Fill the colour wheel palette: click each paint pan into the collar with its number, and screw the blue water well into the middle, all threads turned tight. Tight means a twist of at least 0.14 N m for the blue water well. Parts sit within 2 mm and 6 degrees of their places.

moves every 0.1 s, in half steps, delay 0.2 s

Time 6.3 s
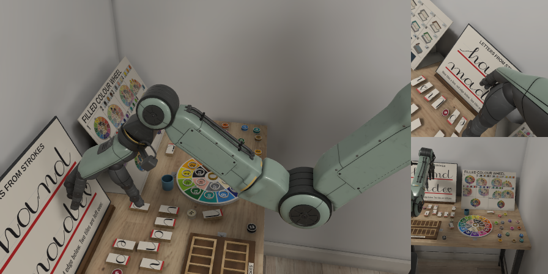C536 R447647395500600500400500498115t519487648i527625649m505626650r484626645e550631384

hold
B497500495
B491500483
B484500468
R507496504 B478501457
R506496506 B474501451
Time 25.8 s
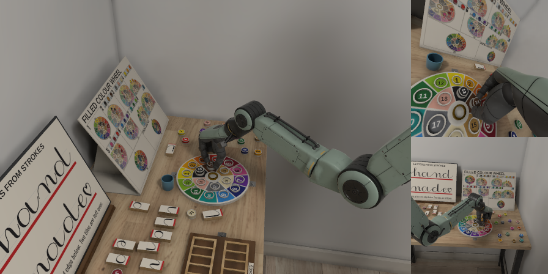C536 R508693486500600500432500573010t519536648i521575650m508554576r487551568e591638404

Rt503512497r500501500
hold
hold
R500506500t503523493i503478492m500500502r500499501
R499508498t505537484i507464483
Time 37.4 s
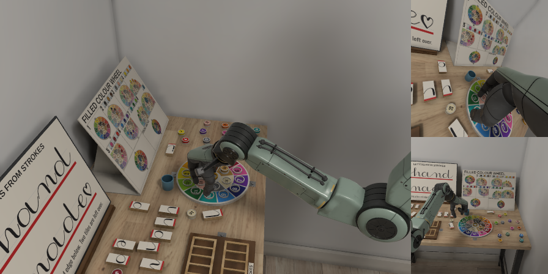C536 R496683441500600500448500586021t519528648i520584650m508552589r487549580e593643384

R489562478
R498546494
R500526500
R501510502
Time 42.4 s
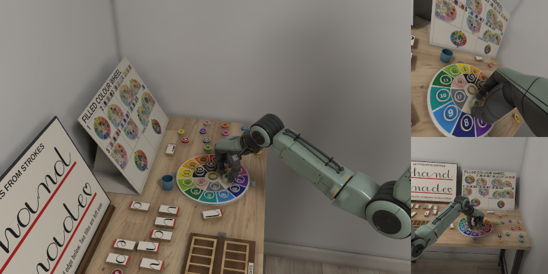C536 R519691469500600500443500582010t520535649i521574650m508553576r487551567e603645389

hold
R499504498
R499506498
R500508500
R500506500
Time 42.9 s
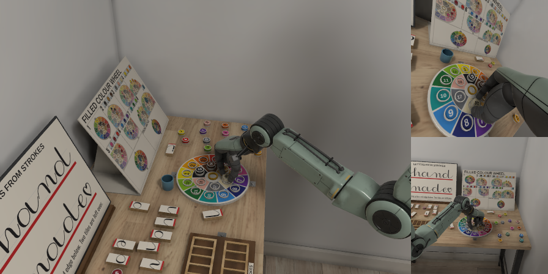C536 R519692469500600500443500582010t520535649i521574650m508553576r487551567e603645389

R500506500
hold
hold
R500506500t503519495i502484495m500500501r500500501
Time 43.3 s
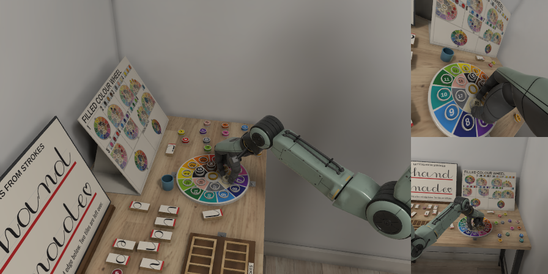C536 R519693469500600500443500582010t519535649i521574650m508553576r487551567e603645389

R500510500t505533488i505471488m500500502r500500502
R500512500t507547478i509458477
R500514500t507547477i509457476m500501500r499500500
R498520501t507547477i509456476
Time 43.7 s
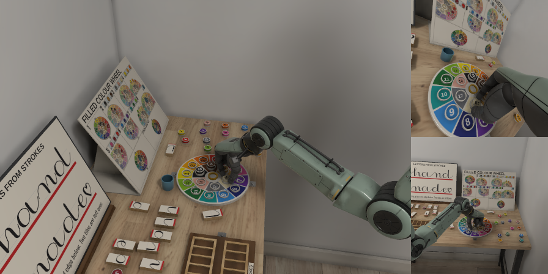C536 R519693469500600500443500582009t520535649i521573650m508553577r487551569e603645389

R498524501r500500499
R500530500t506547478i509456476m500500499
R498536501t506545479i509457477
R498544501t506544480i509458478r500501499
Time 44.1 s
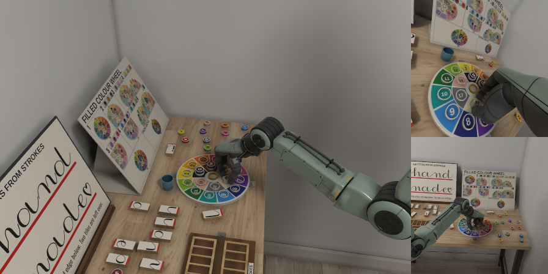C536 R519694469499600500443499582009t519536648i521573650m508554576r486551568e603644389

R498546501t506543481i508460479
R500536500
R502520499t507547479i509459478
R502506499t507548478i509458477
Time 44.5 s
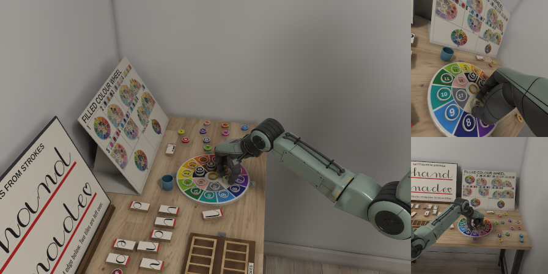C536 R519694469498600501443498582009t519534648i521571649m508554576r486552567e603644389

R502494499
R502492499
hold
Rt506545480i508459479
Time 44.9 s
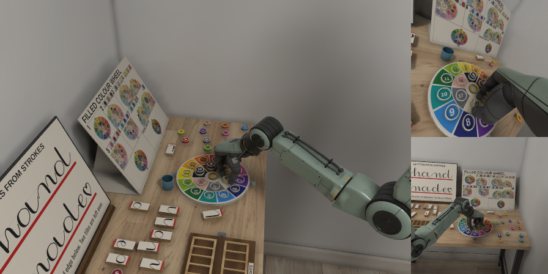C536 R519694469500600500443500582009t519535648i521572649m508554576r486552567e603645388

Rt506543481i508460480
R500494500t504533488i506470487
R500496500t501512497i501489496
R500498500t500500499i500501500
Rt500500499
Ri500501500
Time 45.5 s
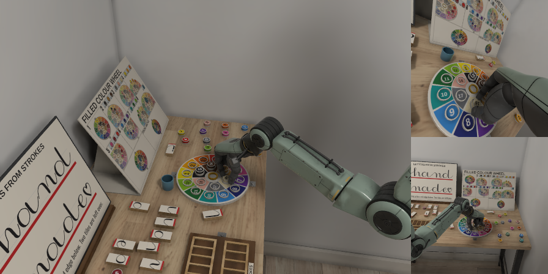C536 R519694469500600500443499582011t519533649i521573650m508554576r486552567e603645388

Rt501500500
R500494500t501498500i500502499
R500476500t501495500i499507499m500499503r500498503
R498456507t501494500i499510500m500500505r500497507
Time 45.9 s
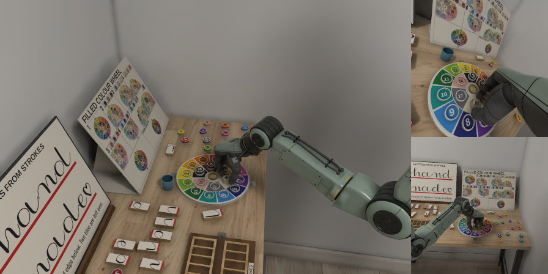C536 R519693469500600500443500582014t519532648i521575650m508554576r486552567e603645389

R490448537t500497501i499507501m500499509r500497508
R482452570t500500501m500499509r500498508
R473472597t500502500m500499508
R469492613m500499504r500500504
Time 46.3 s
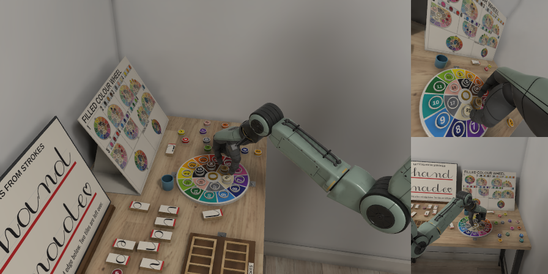C536 R518684475500600500443500582023t519527649i520584650m508553583r486549575e600644392

R469498615m500500502
R469498613
R472500600
R477504587
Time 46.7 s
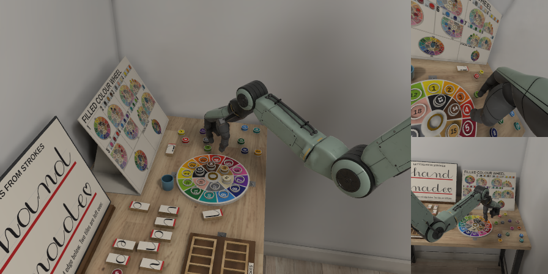C536 R510682502500600499443501582020t520529649i520584650m508552589r486548580e585632414

R480508577503500500500m499501501
R484524559
R490540540
R491550529
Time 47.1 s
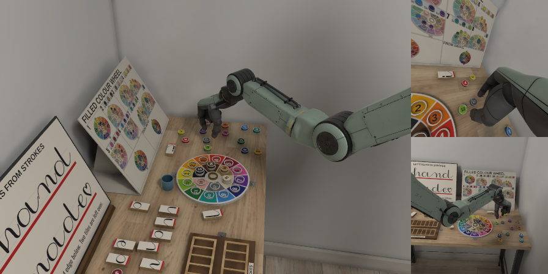C536 R506683518500600499443501582021t520529649i520584650m508552589r486548580e579623426

R494548519
R498546507
R499534498
R500516497
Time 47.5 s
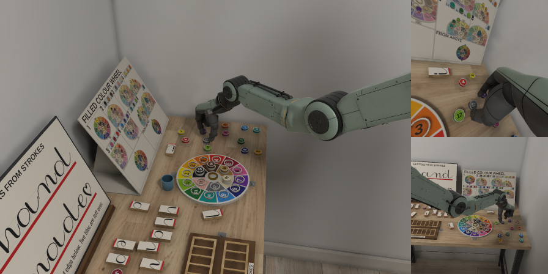C536 R504694523500600499443501582021t520529649i520584650m508553590r486548580e574613435

R500506497
hold
hold
hold
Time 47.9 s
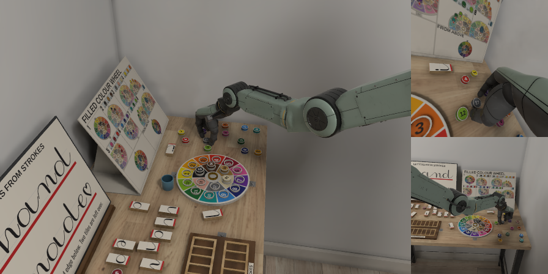C536 R504696523500600500443500582021t520529649i520584650m508553590r486548580e574613435

R502500499t500503500i500496500
R502500499t500507500i501492500
Rt500510500i501489500
R500500500t500501500i500498500
R500496500t500504499i500495499m500500498r500500499
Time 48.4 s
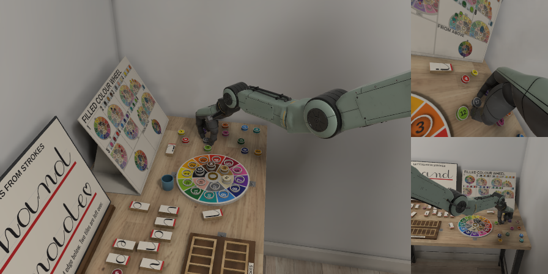C536 R504697523500600500443500582012t520534649i521577650m508553590r486548580e574613435

R499476498t501509497i501491497m500500496r500500496
R501456494500498500500t501512497i502489497
R502450479m500500496r500500496
R504456462500498500500t501512497i502489497m500500496r500500497
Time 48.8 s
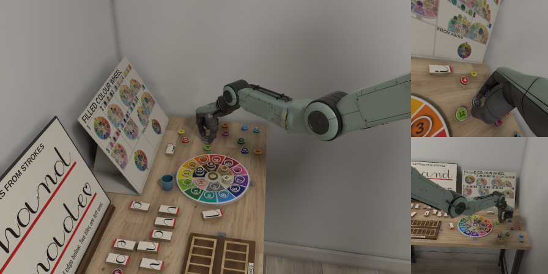C536 R504693523500600500443500582010t520535648i521576650m508553587r486549577e575614434

R505458456r500500497
R505468444499498498500m500500496r500501497
R506484418497496500500
R509498394m500500496r500501497
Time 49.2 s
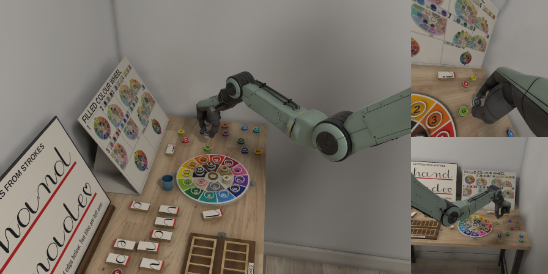C536 R505682513500600501441499581009t520536648i522576650m508553582r486549573e580625423

R510502383499496498500
R510502376499496498500m501500497r500501497
R510502373497496500500m500501497
R511506374497496500500
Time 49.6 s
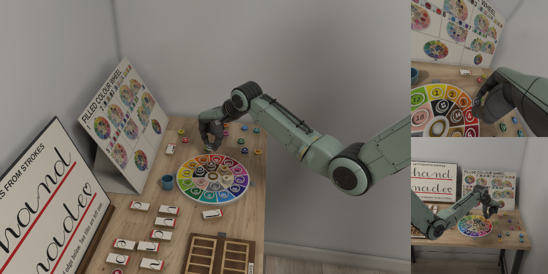C536 R507682492500600501439499579009t519536648i522576650m508553578r486550570e586634410

R511514387499496498500r500501499
R506526408
R502538446
R501542482
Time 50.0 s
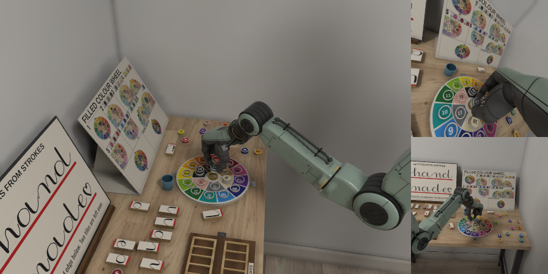C536 R510684464500600501437499578010t520536648i522576650m508554576r486551568e598643390

R499530498
R498514501
hold
R502500499
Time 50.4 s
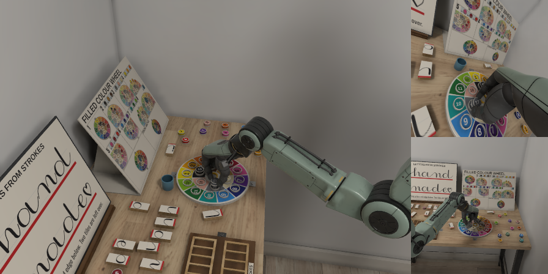C536 R510691462500600500437500578010t520536648i522576650m508554576r486551568e600644389

hold
hold
R500502500
R500506500t503511498i501489497
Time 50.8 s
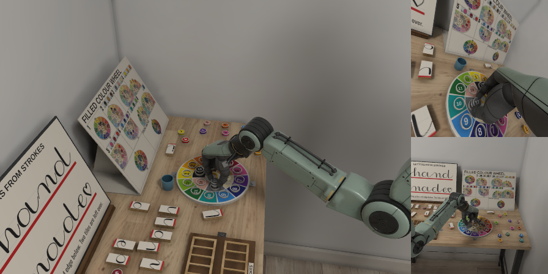C536 R510691462500600500437500578010t520536648i522576650m508554576r486551568e600644389

R500510500
R501510502
R501510502
R500506500
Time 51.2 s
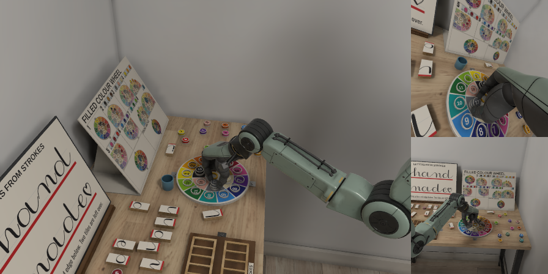C536 R510692462500600500437500578010t521536649i521576650m508554576r486551568e600644389

R500504500
hold
hold
R500506500t501516495i502484495m500500501
R500508500t503530488i505470488m500499502r500500501
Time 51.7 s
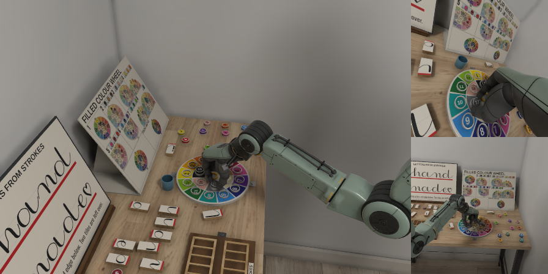C536 R510693462500600500437500578010t521536649i521576650m508554576r486551568e600644389

R500510500t505544479i508458478
R500514500t505544479i509457478m501500500
R500518500t505544479i509457477m500501499r500500499
R500524500
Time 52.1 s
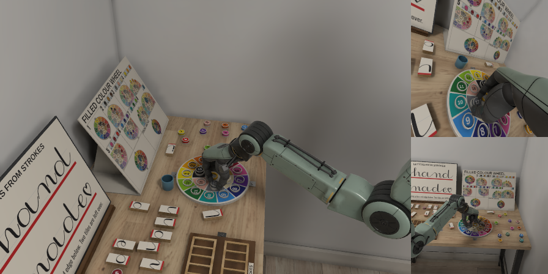C536 R510694462500600500437500578008t521537648i521575650m508553577r486551569e600644389

R500532500
R500538500
R500544500
R500546500
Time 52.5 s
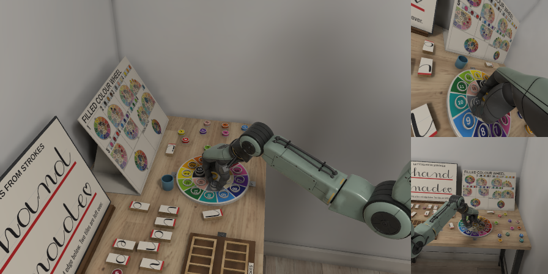C536 R510694462499600501437499578008t520537648i521574649m508554576r486551568e600644389

R500536500
R502524499
R502508499
R502496499
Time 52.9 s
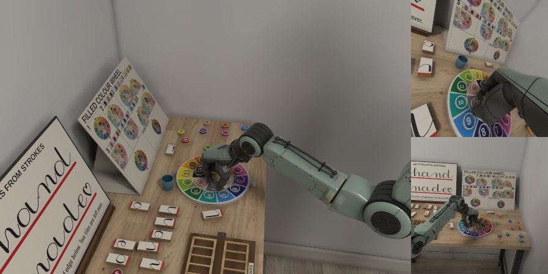C536 R510694462499600501437499578008t520536648i521574649m508554576r486551567e600644389

R502494499
hold
hold
R500498500t502524492i504477492
